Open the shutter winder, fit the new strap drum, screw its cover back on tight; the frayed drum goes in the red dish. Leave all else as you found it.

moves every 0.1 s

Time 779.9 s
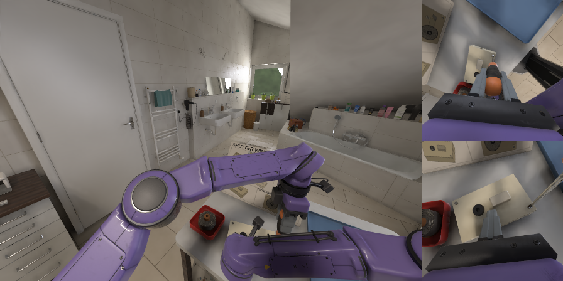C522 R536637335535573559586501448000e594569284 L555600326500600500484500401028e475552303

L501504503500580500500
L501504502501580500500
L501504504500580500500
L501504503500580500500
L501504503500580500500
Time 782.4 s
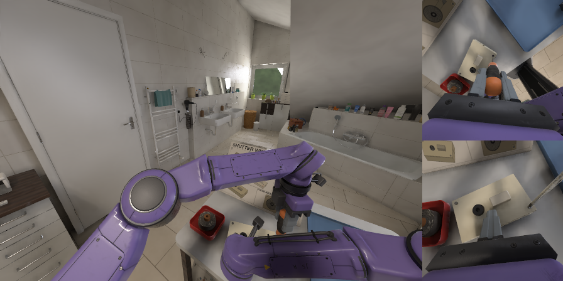C522 R536637335535573559586501448000e594569284 L555599326500600500509500400028e475551302

L500501502500420500500
L500501502500420500500
L500501501500420500500
L500501501500420500500
L500501501500421500500
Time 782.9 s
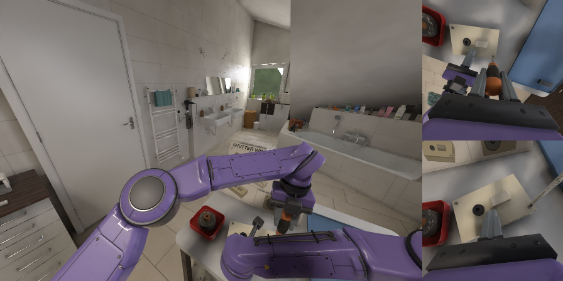C522 R536637335535573559586501448000e594569284 L555599326500600501597500476028e474551303

L501501501500420500500
L501501501500420500500e501499498
L502501501500420500500
L501501502500422500500
L501502503499431500500
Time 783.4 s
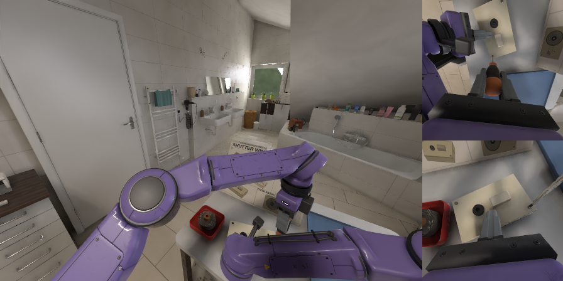C522 R536637335535573559586501448000e594568284 L555599325500600501565499576028e475551302

L501502503499443500500
R502510501 L501505503499463500500
L501507501500485500500
L500507502500518500500
L500505502500547500500
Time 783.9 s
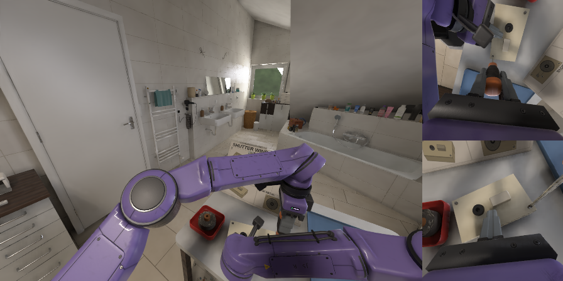C522 R536637335535573559586501448000e594568284 L555600325500600500539500592028e475552303

L499504503500567500500
L499504503500576500500
R502511501 L499504503500579500500
L501504503500580501500
L501504504500580501500
